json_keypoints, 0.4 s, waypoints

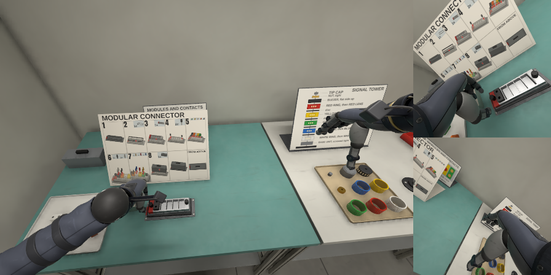R 408 -365 336, 0 0 -100, 100 0 0, 96, tips 15 -12 123, 21 106 124, 4 106 125, -13 107 122, -28 104 102. L 440 172 88, 0 0 -100, -100 -4 0, 24, tips 15 -20 124, 15 -74 125, 6 -44 74, -10 -40 65, -21 -39 59. Base. Head -6 43. Camera 133 -9 654, 73 -7 -68, -10 -99 0
{"right": {"points": [408.4, -365.2, 456.3, 350.4, -365.0, 336.3, 466.4, -365.0, 336.3], "thumb": [14.9, -12.0, 123.1], "index": [21.1, 105.6, 124.2], "middle": [3.9, 106.2, 125.3], "ring": [-12.5, 106.7, 121.6], "little": [-28.2, 104.4, 102.2]}, "left": {"points": [440.3, 171.5, 207.7, 418.3, 170.8, 87.7, 462.6, 172.6, 87.8], "thumb": [14.9, -19.6, 124.4], "index": [14.8, -74.2, 125.2], "middle": [6.3, -43.6, 73.6], "ring": [-9.7, -40.2, 65.4], "little": [-21.5, -39.3, 59.2]}, "base": [0.0, 0.0, 0.000], "head": [-0.102, 0.748]}

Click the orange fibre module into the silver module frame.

{"right": {"points": [407.9, -364.5, 456.7, 350.0, -364.5, 336.6, 466.0, -364.5, 336.7]}, "left": {"points": [400.7, 324.6, 189.2, 378.7, 315.1, 69.2, 423.4, 333.7, 69.3], "thumb": [14.9, -16.5, 124.3], "index": [14.5, -76.5, 125.1], "middle": [6.0, -43.7, 74.6], "ring": [-9.7, -40.2, 66.4], "little": [-21.2, -39.4, 59.1]}}
